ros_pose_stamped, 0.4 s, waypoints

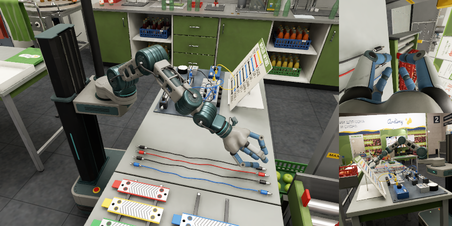R 792 -389 939, 81 -11 -57, 31 -76 58, 35, tips 0 -27 158, 27 0 157, 0 27 157, -27 0 158. Base. Camera 572 -1043 1584, -14 80 -59, 99 17 -1
pose: {position: {x: 0.7918, y: -0.3887, z: 0.9390}, orientation: {x: 0.841, y: 0.282, z: 0.414, w: 0.205}}
gripper: {position: 0.0354}
thumb: {thumb_x: 0.0000, thumb_y: -0.0272, thumb_z: 0.1576}
index: {index_x: 0.0271, index_y: 0.0000, index_z: 0.1572}
middle: {middle_x: 0.0000, middle_y: 0.0272, middle_z: 0.1575}
ring: {ring_x: -0.0272, ring_y: 0.0000, ring_z: 0.1576}
base: {forward: 0.0000, left: 0.0000, turn_left: 0.000}

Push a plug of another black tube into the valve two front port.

pose: {position: {x: 0.8090, y: -0.3647, z: 0.8956}, orientation: {x: 0.852, y: 0.242, z: 0.407, w: 0.225}}
gripper: {position: 0.0356}
thumb: {thumb_x: 0.0000, thumb_y: -0.0277, thumb_z: 0.1574}
index: {index_x: 0.0274, index_y: 0.0000, index_z: 0.1570}
middle: {middle_x: 0.0000, middle_y: 0.0276, middle_z: 0.1572}
ring: {ring_x: -0.0273, ring_y: 0.0000, ring_z: 0.1576}
